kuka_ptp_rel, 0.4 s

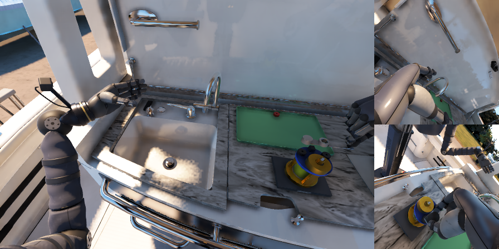R joints 91 70 -80 82 126 -103 -89, 459 -393 202, 2 0 -100, -32 95 -1, 7, tips 16 32 124, 16 63 125, 6 45 63, -10 43 56, -22 42 51. L joints 15 14 21 117 80 -70 55, 520 204 256, 14 -99 7, -99 -13 8, 96, tips 15 12 123, 21 -106 124, 4 -106 125, -13 -107 122, -28 -104 102. Torso joints 731. Base. Camera 131 10 542, 69 9 -72, 12 -99 0

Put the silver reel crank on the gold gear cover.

R: PTP_REL {A1 -2.04, A2 2.51, A3 0.19, A4 4.22, A5 -0.02, A6 -1.16, A7 -3.86}
R: GRIP(0.0)
L: PTP_REL {A1 0.05, A2 0.01, A3 -0.01, A4 -0.19, A5 0.03, A6 0.01, A7 -0.10}
